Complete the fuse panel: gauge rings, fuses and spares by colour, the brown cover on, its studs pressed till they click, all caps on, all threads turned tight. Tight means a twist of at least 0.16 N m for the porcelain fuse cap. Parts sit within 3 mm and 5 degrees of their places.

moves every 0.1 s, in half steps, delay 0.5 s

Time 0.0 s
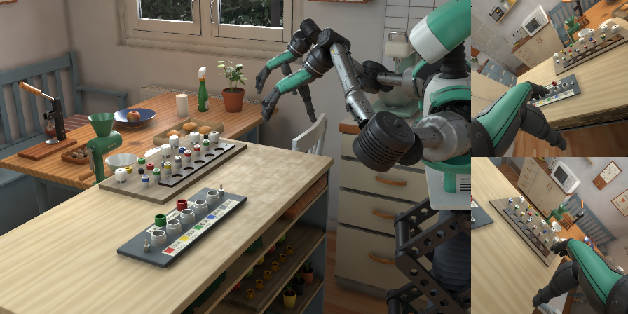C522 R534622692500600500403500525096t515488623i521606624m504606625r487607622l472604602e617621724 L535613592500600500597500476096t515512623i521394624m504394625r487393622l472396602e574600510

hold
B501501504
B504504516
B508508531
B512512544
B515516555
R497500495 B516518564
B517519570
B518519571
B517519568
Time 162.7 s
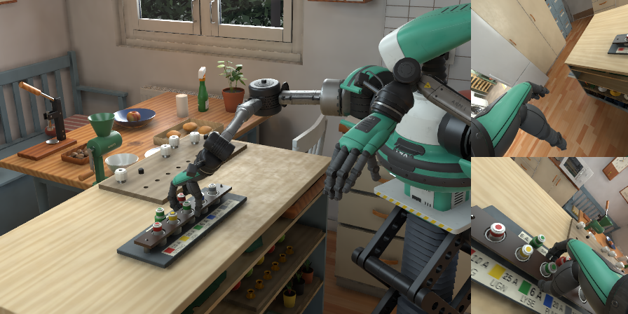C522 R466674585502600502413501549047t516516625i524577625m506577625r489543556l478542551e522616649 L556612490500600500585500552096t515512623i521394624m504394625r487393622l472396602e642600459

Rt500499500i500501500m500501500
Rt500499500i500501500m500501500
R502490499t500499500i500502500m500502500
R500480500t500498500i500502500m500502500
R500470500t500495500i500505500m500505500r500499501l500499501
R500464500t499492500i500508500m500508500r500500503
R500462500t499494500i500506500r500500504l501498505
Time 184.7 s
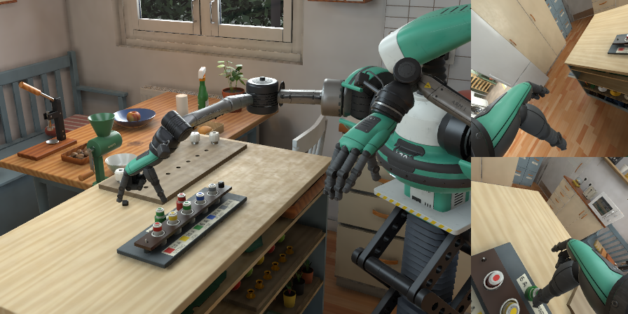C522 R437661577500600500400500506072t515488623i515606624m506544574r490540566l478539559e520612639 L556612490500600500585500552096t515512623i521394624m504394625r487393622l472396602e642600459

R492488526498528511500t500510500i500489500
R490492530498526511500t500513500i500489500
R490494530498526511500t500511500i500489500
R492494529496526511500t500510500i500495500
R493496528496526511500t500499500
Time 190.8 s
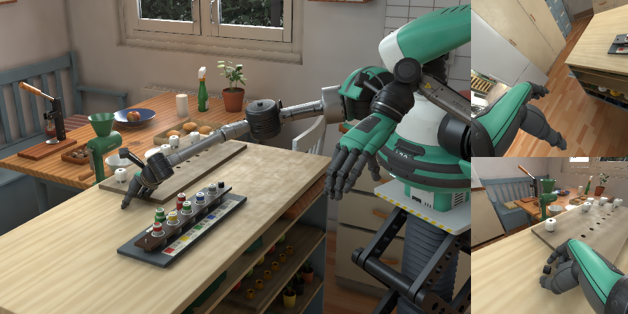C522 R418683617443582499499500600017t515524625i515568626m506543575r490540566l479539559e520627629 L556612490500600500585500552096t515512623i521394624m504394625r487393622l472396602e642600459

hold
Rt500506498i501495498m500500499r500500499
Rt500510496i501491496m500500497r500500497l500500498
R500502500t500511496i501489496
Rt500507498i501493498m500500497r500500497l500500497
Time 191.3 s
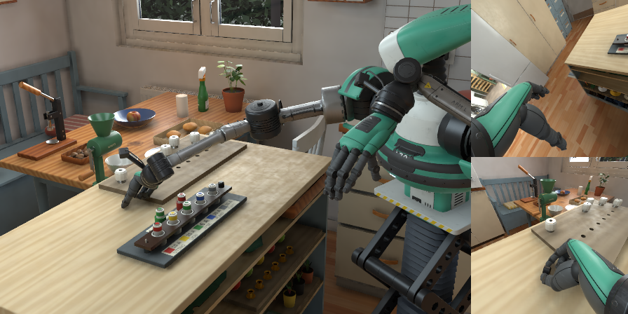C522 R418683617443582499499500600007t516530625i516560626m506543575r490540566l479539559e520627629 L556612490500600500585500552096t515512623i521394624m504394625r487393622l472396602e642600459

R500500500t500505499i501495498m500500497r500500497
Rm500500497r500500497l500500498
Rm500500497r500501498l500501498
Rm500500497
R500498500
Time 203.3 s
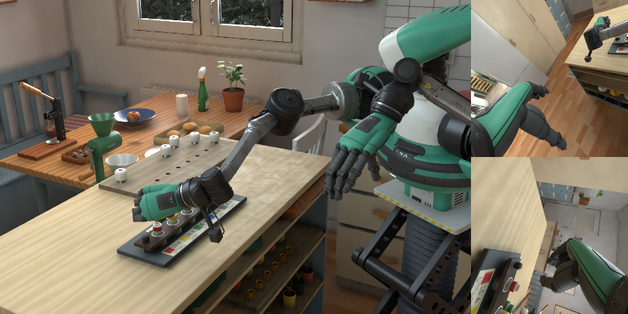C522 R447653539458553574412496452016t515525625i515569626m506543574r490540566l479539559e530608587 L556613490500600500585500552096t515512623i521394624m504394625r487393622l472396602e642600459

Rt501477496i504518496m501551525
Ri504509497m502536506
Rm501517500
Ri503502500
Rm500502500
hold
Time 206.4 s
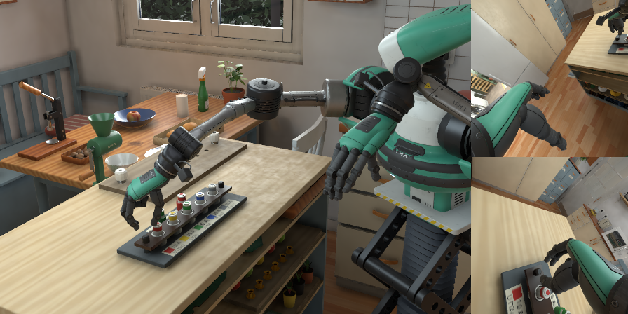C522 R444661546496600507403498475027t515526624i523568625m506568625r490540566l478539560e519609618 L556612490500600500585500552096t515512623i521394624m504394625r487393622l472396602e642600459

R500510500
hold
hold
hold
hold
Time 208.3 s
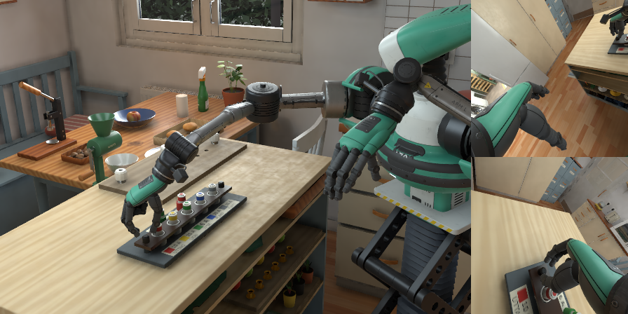C522 R443666546500600500403500477022t515528624i523566625m506565625r490540566l478539560e519611620 L556612490500600500585500552096t515512623i521394624m504394625r487393622l472396602e642600459

R500506500t499504500i500496500m500494500
R501512502t499504500i500495500m500495500
R501516502t500505500i500495500
R501518502t500505500i500495500m500499500
R503524500t500505498i500499499m500497498r500500499
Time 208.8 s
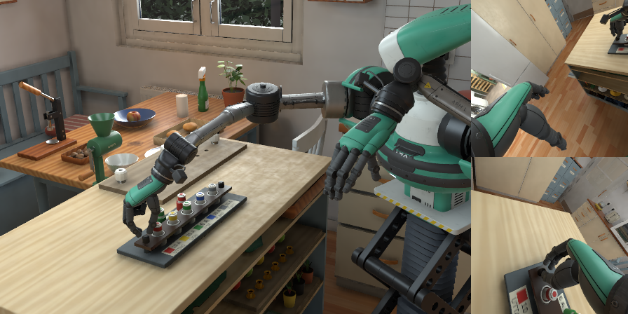C522 R443667546500600500403500477009t516535624i523560625m506557626r490540566l478539560e519612619 L556612490500600500585500552096t515512623i521394624m504394625r487393622l472396602e642600459

R501528502t501507497i499499499m500495498r500500498l501500498
R500526500r500500497
Rl500500497
R502516499r500501498
R502508499
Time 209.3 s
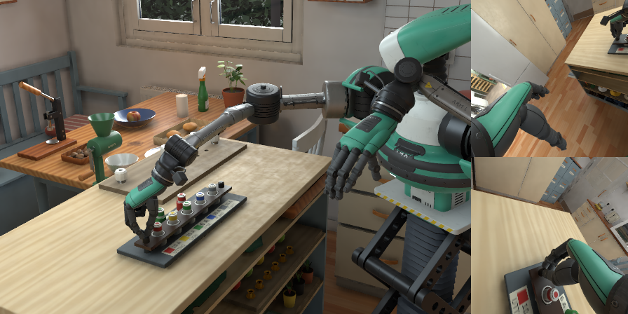C522 R443668546499600500403499477000t515539625i524553626m506552626r490540566l478539560e519612619 L556612490500600500585500552096t515512623i521394624m504394625r487393622l472396602e642600459

R502496499r500501499
R502486499r500500499l501501499
R502484499
Rt500506498i500498499m499497498
Rt500507498m499496498r500500499
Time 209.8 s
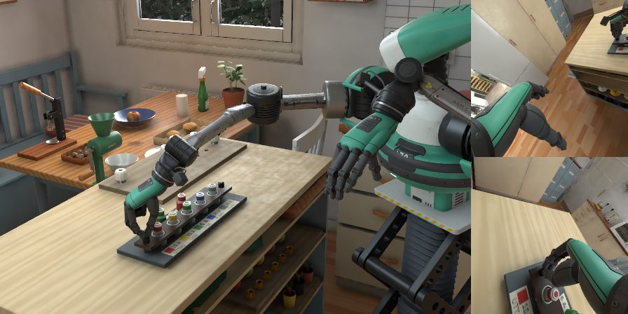C522 R443668546499600500403499477000t515539624i523552625m507552626r490541563l478539557e519612619 L556612490500600500585500552096t515512623i521394624m504394625r487393622l472396602e642600459

Rt501508497i500497499l500500499
Rt501509497m500495498r500501498
Rt501510496i499496498m500495497l500500499
R500492507t500506497i499499499m500498498r500500499
R499480516500504500500t500491501i501512502m500512501r500500502l500500502
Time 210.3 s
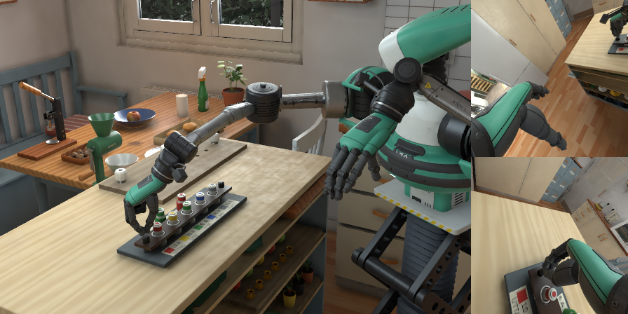C522 R443666546500600500403500477000t515542624i523552625m506550625r490541562l479540556e519611619 L556612490500600500585500552096t515512623i521394624m504394625r487393622l472396602e642600459

R499474536500508500500t499474502i501522502m500526502r500501503l501498503
R499480561500512500500t499470502i501526501m501529501r500501504l501498503
R497486585499516498500t500477500i500519499m500520499r500500502l500499503
R497488602499518498500t500489499m500510499
R497490610500516500500r500499501
R497492610502516499500
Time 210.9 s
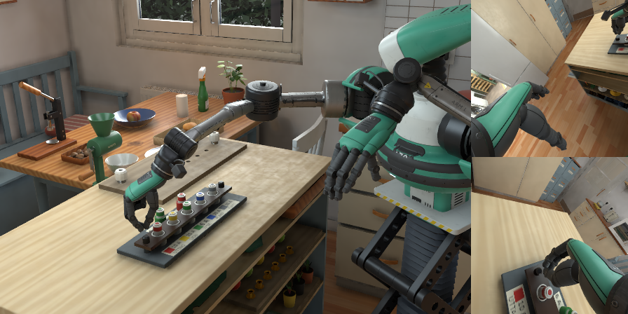C522 R443663548500600500402500479003t516539623i524559626m506556625r490541561l478540556e519610621 L556612490500600500585500552096t515512623i521394624m504394625r487393622l472396602e642600459

R497494610502516499500
R496496611502516499500r500499501
R496496611500518500500
R497496610500518500500
R497498610502516499500
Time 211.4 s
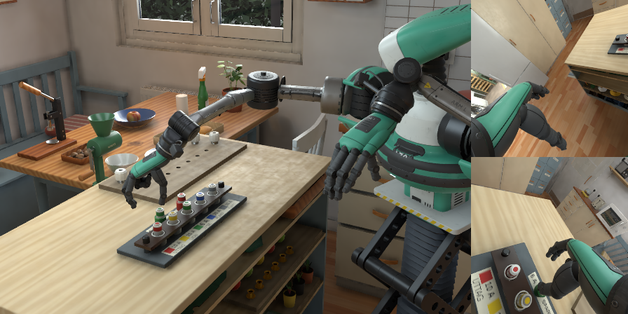C522 R442660574500600499400500494056t515511624i524582625m507582625r490541565l478538559e520608641 L556612490500600500585500552096t515512623i521394624m504394625r487393622l472396602e642600459

R495498609502516499500
R495498609500518500500
R497500610500518500500
R497500610500516500500
R496500611502516499500
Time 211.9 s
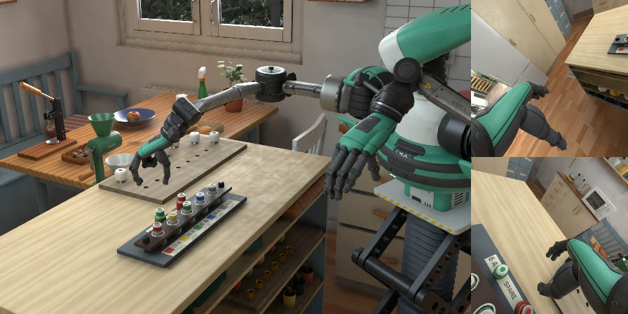C522 R441659604499600500401500510057t515511624i524582625m507583625r490540566l478539559e527609660 L556612490500600500585500552096t515512623i521394624m504394625r487393622l472396602e642600459

R496502611502516499500
R497504610500518500500
R497504610500518500500
R497504610500516500500
R496504611500516500500
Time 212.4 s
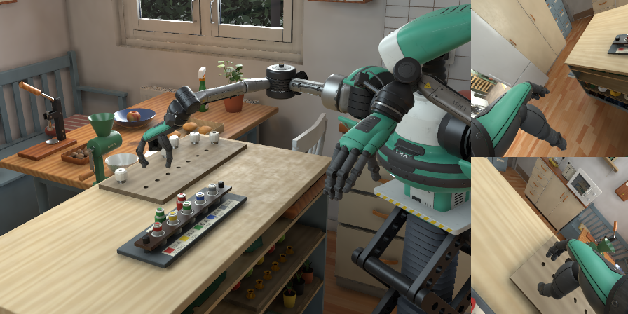C522 R440659634500600500403500526057t515511624i524582625m507583625r490540566l478539559e536611673 L556612490500600500585500552096t515512623i521394624m504394625r487393622l472396602e642600459

R496506611501518502500
R496508608501518502500
R496510608502516499500
R496512601502516499500
R498514584501518502500
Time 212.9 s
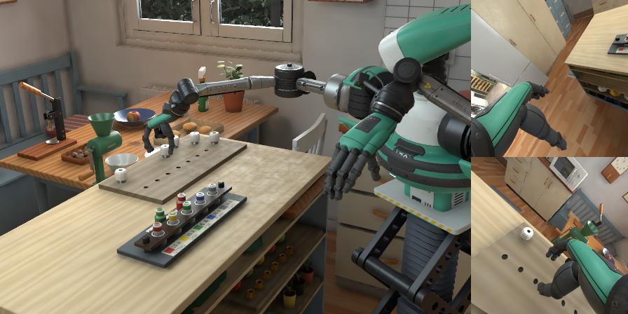C522 R439660665500600499409501541057t515511624i524582625m507583625r490540566l478539559e543612681 L556612490500600500585500552096t515512623i521394624m504394625r487393622l472396602e642600459

R498514564501516502500
R500516543501512502500
R500512523501508502500
R499506508
hold
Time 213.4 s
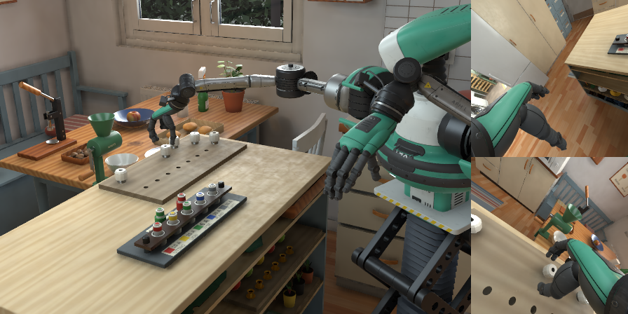C522 R438663693501600499416501555057t515511624i524582625m507583625r490540566l478539559e544613682 L556612490500600500585500552096t515512623i521394624m504394625r487393622l472396602e642600459

hold
hold
R501518502t500506500i500495500m500495500
R502534503
R501534502i500495500m500495500
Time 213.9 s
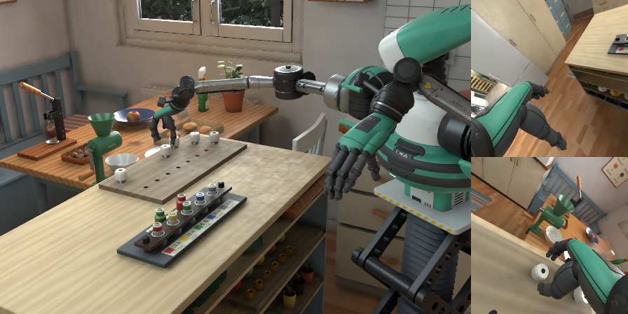C522 R438666702500600500421500562057t515511624i524582625m507583625r490540566l478539559e542613681 L556612490500600500585500552096t515512623i521394624m504394625r487393622l472396602e642600459

R498524501t500504500i500495500m500495500
R500514500t500504500i500495500m500495500
Ri500495500m500495500
Rt500504500i500495500m500495500
Ri500495500m500495500
Rt500504500i500495500m500494500
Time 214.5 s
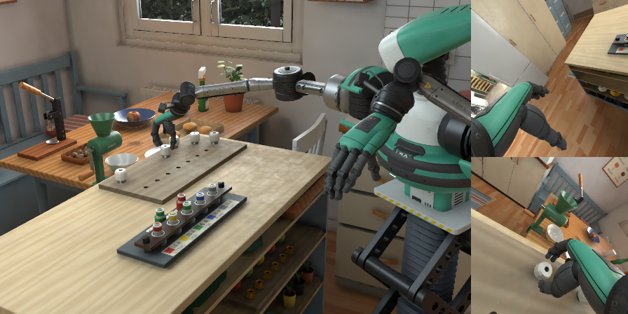C522 R438672702500600500421500561047t515516624i524577625m507578625r490540566l478539559e542614680 L556612490500600500585500552096t515512623i521394624m504394625r487393622l472396602e642600459

Rt500499500i500495500m500500499
R500498500t500506499i499498499m499497498
R500488500t501513498i499497499m499494498r500500497l501501498
R502476496500496500500t502519496i499494498m499492498
R506464485500488500500r500500497l501501497
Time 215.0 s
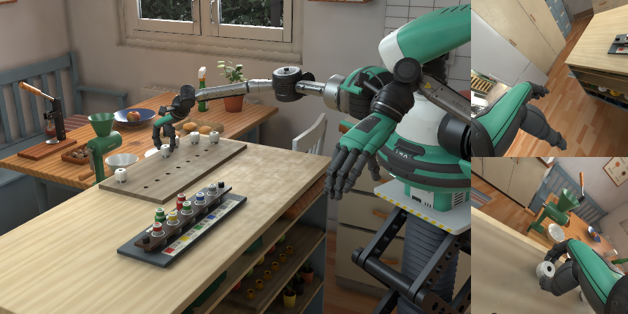C522 R438673702500600500421500561034t515521624i524570625m507571626r490540566l478539559e542615680 L556612490500600500585500552096t515512623i521394624m504394625r487393622l472396602e642600459

R510452470500480500500t501517496i499491498m500490497r500500497
R519448448499476498500l500500498
R526450428499476498500r500500497l500500498
R529458416500476500500
R531466409500476500500r500500497l500501498
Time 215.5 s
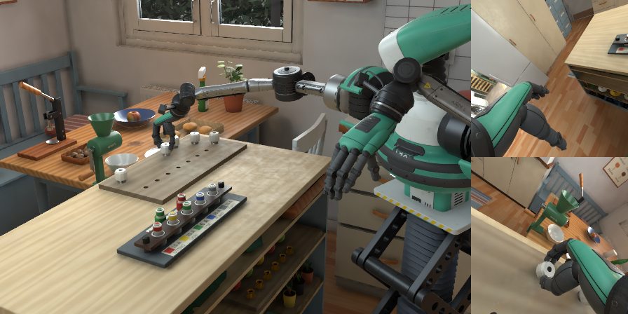C522 R438671702500600500420500561031t515522624i524568625m506569625r490540563l479539558e542614681 L556612490500600500585500552096t515512623i521394624m504394625r487393622l472396602e642600459

R532472406499476498500
R533478405499476498500r499501498l500501498
R535484404499476498500
R534486402499476498500
R534488402498476497500t500517496r500501499l500501499
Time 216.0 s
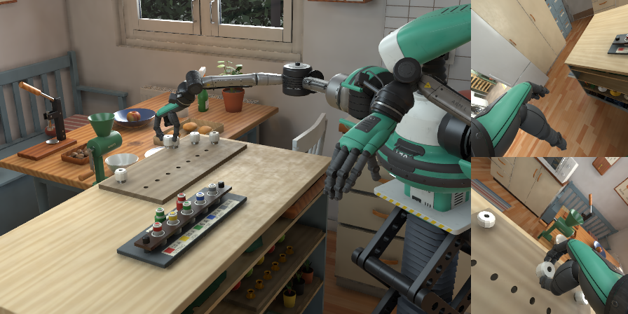C522 R444658684499600501409499541031t515523624i524567625m506569625r491540559l479540554e552612688 L556612490500600500585500552096t515512623i521394624m504394625r487393622l472396602e642600459

R534492402498476497500
R535494404499476498500
R535494404497476500500r500502499
R534496402497476500500
R534498402499476498500
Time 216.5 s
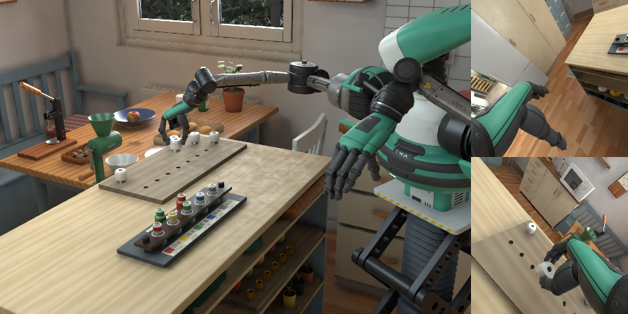C522 R452653661499600501402499521031t515523624i524567625m506569625r490541557l478541552e555612689 L556612490500600500585500552096t515512623i521394624m504394625r487393622l472396602e642600459

R535502404500476500500
R535502404500476500500
R533504405499476498500
R533508410499476498500
R528512424500476500500
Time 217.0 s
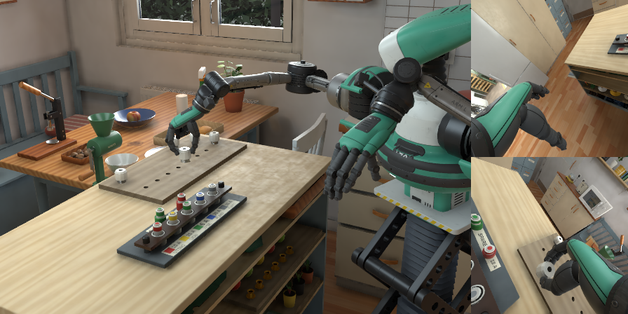C522 R462651634500600500400500499031t515523624i524567625m506569625r490543556l478542551e552612688 L556612490500600500585500552096t515512623i521394624m504394625r487393622l472396602e642600459

R521514442500478500500e481496484
R514516462497482500500
R507514480497488500500
R505512494500494500500
hold
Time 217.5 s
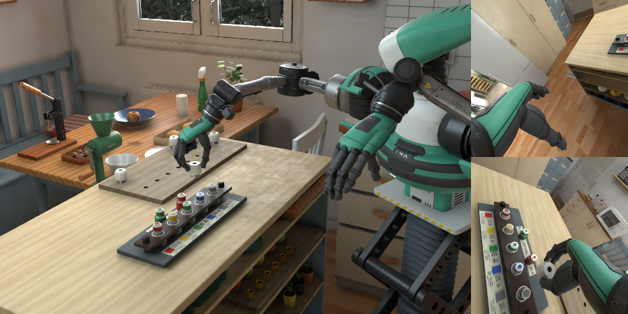C522 R471652608500600500403500476031t515523624i524567625m506569625r490543556l478542551e545612683 L556612490500600500585500552096t515512623i521394624m504394625r487393622l472396602e642600459

hold
hold
R498502501
R494506502
R496510501
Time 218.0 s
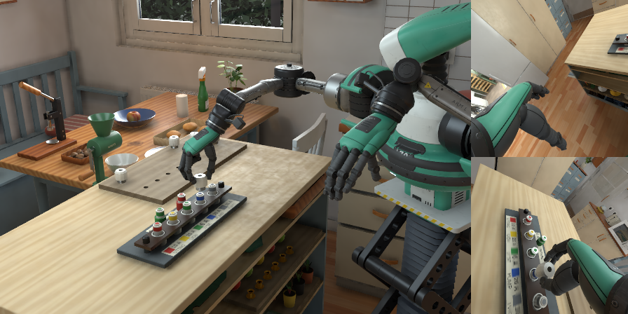C522 R474656598500600500407500462031t515523624i524567625m506569625r490543556l478542551e542612680 L556613490500600500585500552096t515512623i521394624m504394625r487393622l472396602e642600460

R500512500
R501514502
R501514502
R500516500
R500520500
R500522500
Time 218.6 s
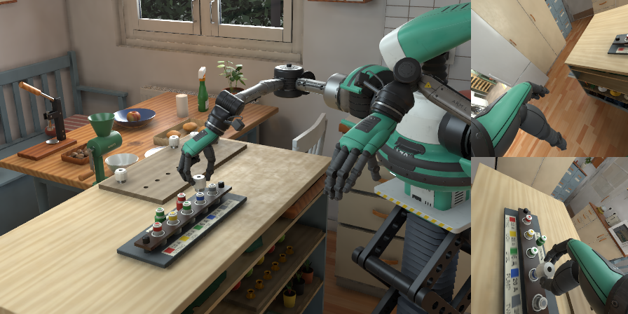C522 R473658599500600500407500463031t515523624i524567625m506569625r490543556l478542551e542612680 L556612490500600500585500552096t515512623i521394624m504394625r487393622l472396602e642600460

R500520500
R500518500
R501520502
Rt503517496
R501516502
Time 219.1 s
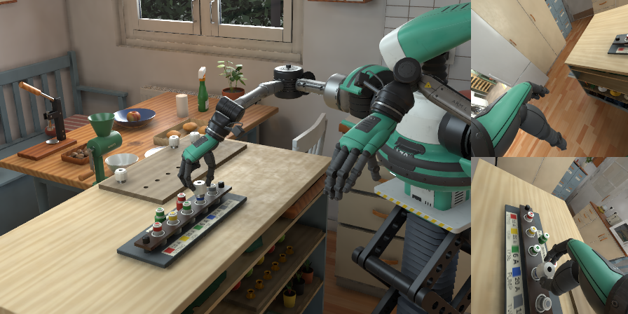C522 R473662599500600500407500463031t515523624i524567625m506569625r490543556l478542551e542613680 L556612490500600500585500552096t515512623i521394624m504394625r487393622l472396602e642600460

hold
hold
R501500502
R501484502
R500472500
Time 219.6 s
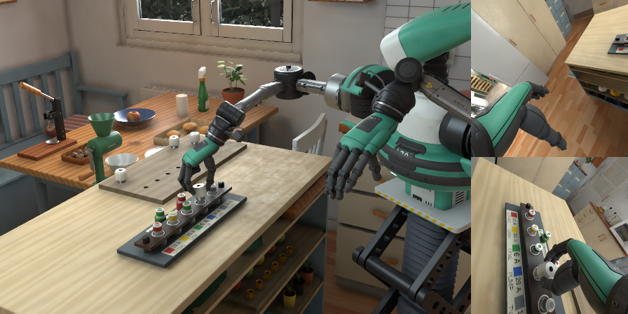C522 R473665599499600500407499463030t514523624i524567625m506569625r490543556l478542551e542613680 L557612490500600500585500552096t515512623i521394624m504394625r487393622l472396602e642600460

R500464500
R501476502
R500490500
hold
hold
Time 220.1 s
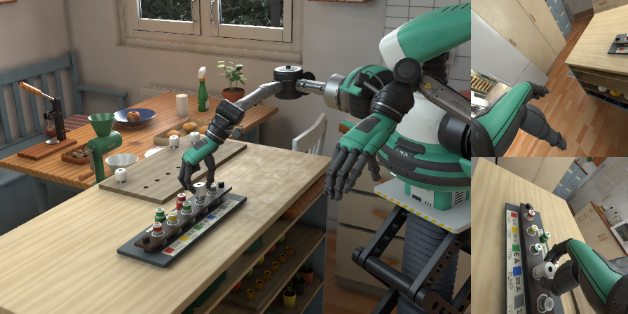C522 R473663599500600500407500463031t515522624i524567625m506569625r490543556l478542551e542613680 L556613490500600500585500552096t515512623i521394624m504394625r487393622l472396602e642600459

hold
hold
R504498499503500508500
R508498497508500514500
R506504498
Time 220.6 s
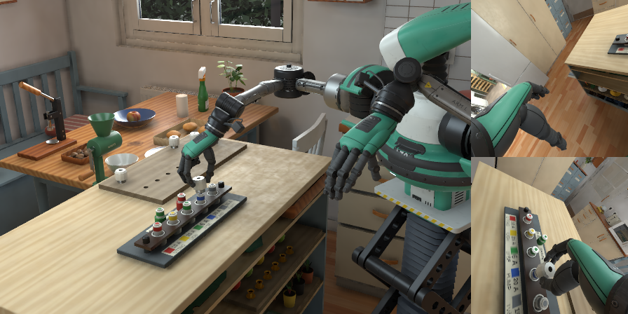C522 R473659599500600500407500463031t515522624i524567625m506569625r490543556l478542551e542613680 L556612490500600500585500552096t515512623i521394624m504394625r487393622l472396602e642600460

R503512500
R501518502
R500522500
R500524500
R501532502
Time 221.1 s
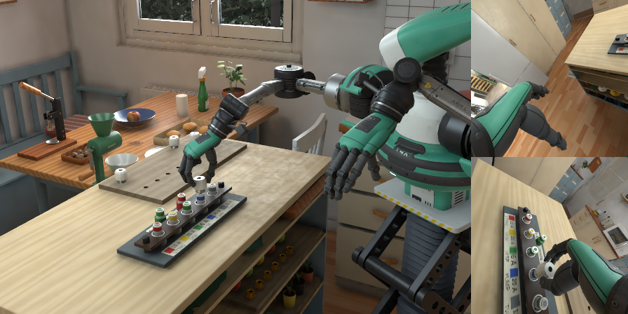C522 R474659598494600503407496463031t515522624i524567625m506569625r490543556l478542551e542613680 L556612490500600500585500552096t515512623i521394624m504394625r487393622l472396602e642600460

R498524501
R497516500
hold
hold
R501500502
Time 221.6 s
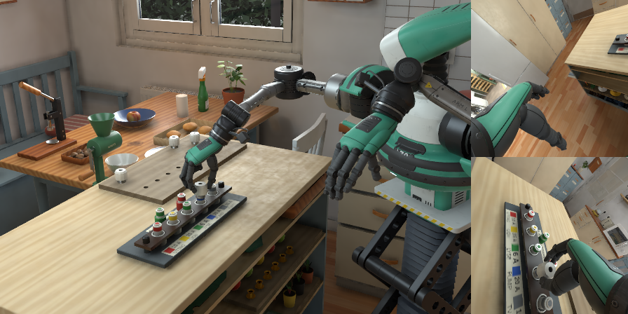C522 R474664599494600504407496463031t515522624i524567625m506569625r490543556l478542551e542613680 L556612490500600500585500552096t515512623i521394624m504394625r487393622l472396602e642600460

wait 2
R498498501497514500500
R498500501496528498500
R498500501496534495500
R498500501496534495500
R500500503496534495500
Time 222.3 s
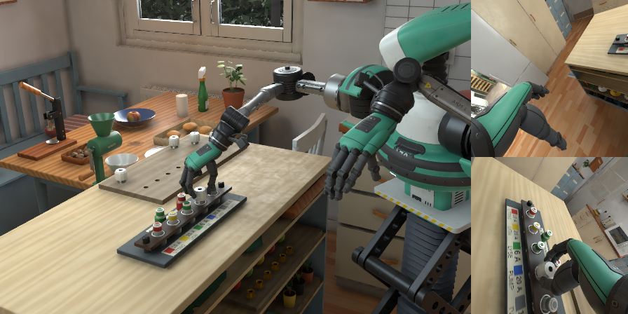C522 R474667598494600504407496463031t515523624i524567625m506569625r490543556l478542551e542614680 L556612490500600500585500552096t515512623i521394624m504394625r487393622l472396602e642600459

R501500502496540495500
R501500502498564497500e468500464
R500500500500588500500
R500500500503600500500
R502500499502604499500
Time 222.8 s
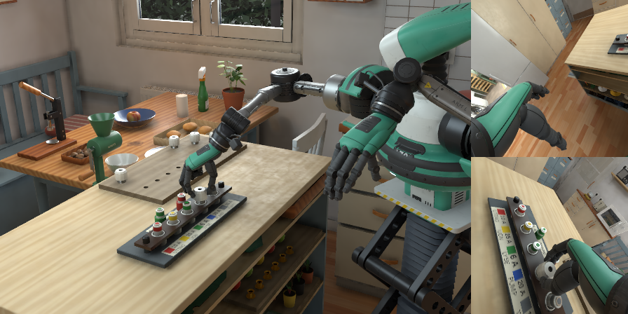C522 R473667599498600501401498488031t515523624i524567625m506569625r490543556l478542551e539615677 L556612490500600500585500552096t515512623i521394624m504394625r487393622l472396602e642600460

R502500499502604499500
R502500499502602499500t500517496i498492498e464492419
R503500498502600499500e469456418
R502500499502600499500e477438422
R502500499500602500500e484446429
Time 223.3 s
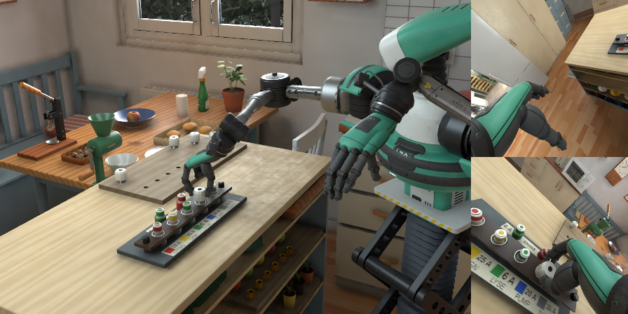C522 R473667599500600500413500549031t516523624i524567625m506569625r490543556l478542551e530616665 L556612490500600500585500552096t515512623i521394624m504394625r487393622l472396602e642600459

R502498499501602502500e491460434
R502498499500602500500e493474440
R502498499500604500500e497488452
R500498497498604501500e496504468
R500500497498602501500e499506486
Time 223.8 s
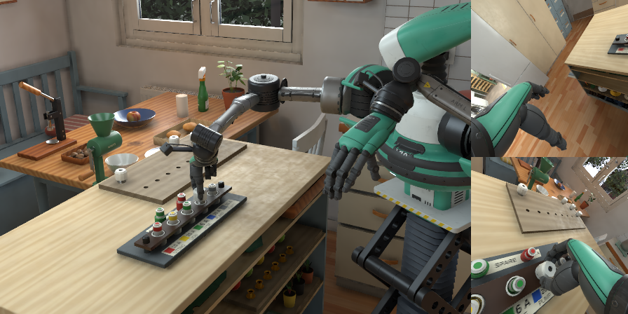C522 R473667599500600500491500600031t515523624i524567625m506569625r490543556l478542551e521610644 L556612490500600500585500552096t515512623i521394624m504394625r487393622l472396602e642600460

R500500497498602501500
R500498497500604503500
R499500498498604501500
R498500497498602501500
R498500497498602501500
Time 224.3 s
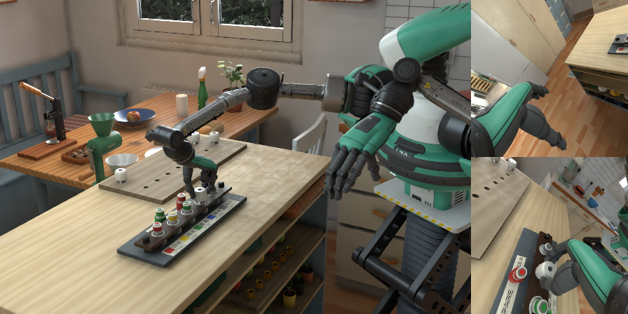C522 R474667599500600500578500563031t515523624i524568625m506569625r490543556l478542551e519605630 L556612490500600500585500552096t515512623i521394624m504394625r487393622l472396602e642600459

R498500497500604503500
R497500500500604503500
R497498500498604504500
R497500500498604504500
R497500500498600504500
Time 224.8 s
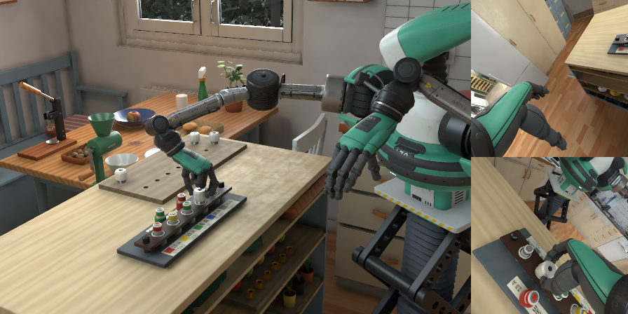C522 R474667599501600501593500462031t516523624i524568625m506569625r490543556l478542551e521607644 L556612490500600500585500552096t515512623i521394624m504394625r487393622l472396602e642600460

R497498500497564502500
R497498500497524502500t499516496
hold
hold
Rt499513497i499493498m500492497
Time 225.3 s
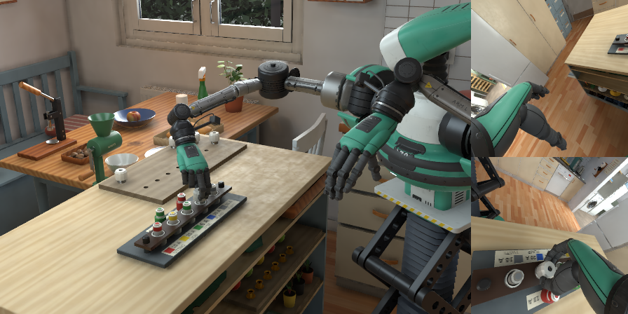C522 R474667599501600501529501404031t516523624i524568625m506569625r490543556l478542551e530607666 L556612490500600500585500552096t515512623i521394624m504394625r487393622l472396602e642600459

R496496501t500505499i500498499m500497499
Rt500499500i500501500m500501500
R497494500501492502500t500499500i500501500m500501500
R498494501501456502500t499499500i500502500m500502500
R498496501501416502500t500498500i500502500m500502500
R500496500500398500500t500495500i499505500m500505500r500499501l500500501e447490412
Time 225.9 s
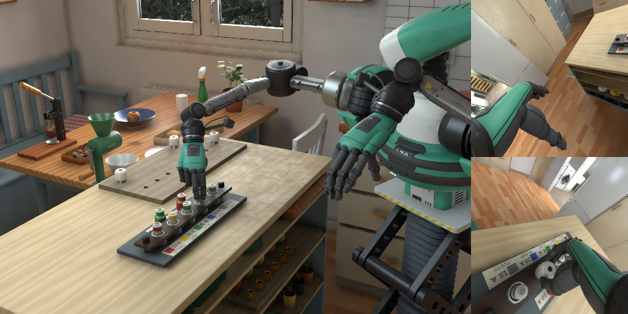C522 R474667599501600499500499400031t515523624i524567625m506569625r490543556l478542551e535608673 L556612490500600500585500552096t515512623i521394624m504394625r487393622l472396602e642600459

R500496500500396500500t500497500i499505500r500498504l501498503
R500494500500396500500r500499503l501497504
R502494499502396499500i500501500r500498506l500499504
R500496500502394499500r500499504l500500503
R500496500502394499500r500500504l500500503
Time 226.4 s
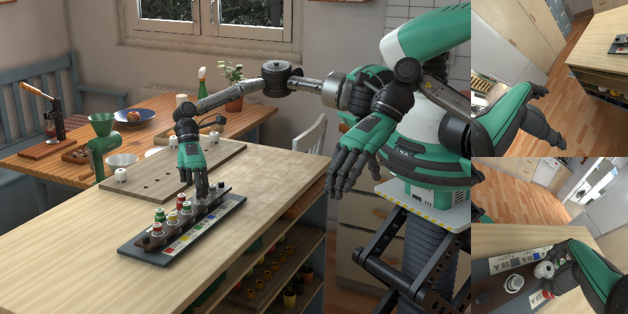C522 R474666599500600500532500405037t515520624i524572626m506572625r490543556l478542551e530607666 L556612490500600500585500552096t515512623i521394624m504394625r487393622l472396602e642600460

R500498500503396500500r500500502e494486432
R501498502501396502500r500500502l500500502
R501498502501396502500r500500502e500474477
R500498503503396500500r500500502l501500501
R500498503503394500500
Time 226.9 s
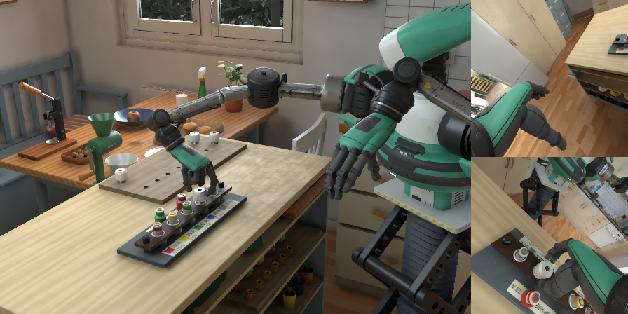C522 R473665599500600499597500474044t515517624i523576626m506576625r490540562l478540556e520607640 L556612490500600500585500552096t515512623i521394624m504394625r487393622l472396602e642600460

R501500502500394500500
R500500500500396500500e509466538
R500498500500398500500
R501498502500398500500
R501498502500396500500
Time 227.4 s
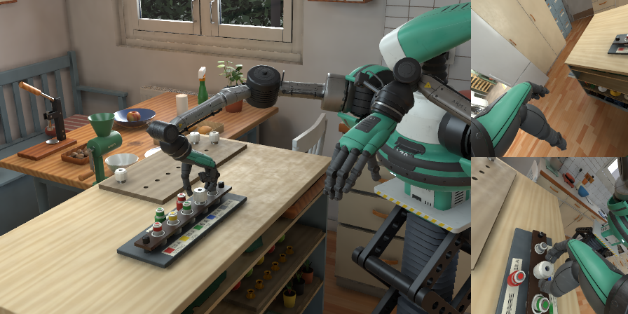C522 R474665599500600499576500565044t515517624i524576626m506576625r490541565l478540559e519602630 L556612490500600500585500552096t515512623i521394624m504394625r487393622l472396602e642600460

R500500500500396500500
R502502499500398500500e527516585
R502504499499398498500e533538598
R502504499497398500500
R501504502497398500500e548548594
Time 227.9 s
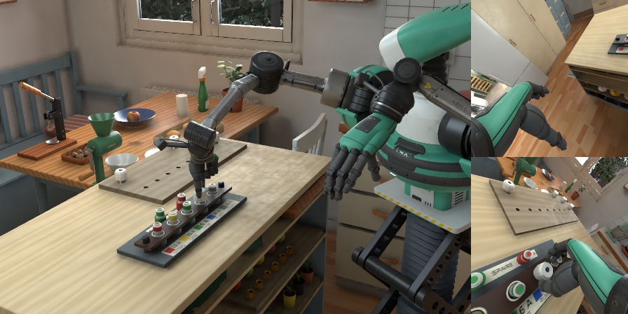C522 R473665599500600500487500599044t515517624i524576626m506576625r490541566l479540559e522595641 L556612490500600500585500552096t515512623i521394624m504394625r487393622l472396602e642600459

R501504502498398501500
R500504503498398501500
R500502503497404500500
R498502504497440500500
hold
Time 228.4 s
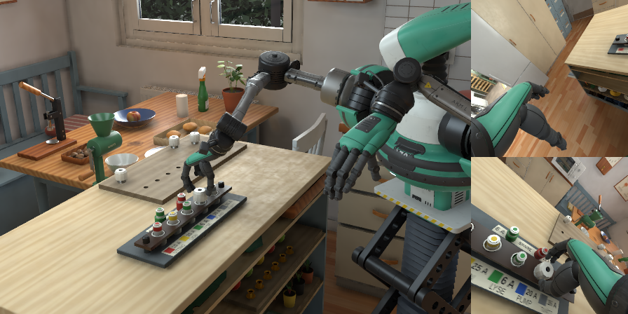C522 R474666599501600500410501544044t515517624i524576626m506576625r490541566l479540559e530600664 L556612490500600500585500552096t515512623i521394624m504394625r487393622l472396602e642600460

hold
hold
hold
hold
hold
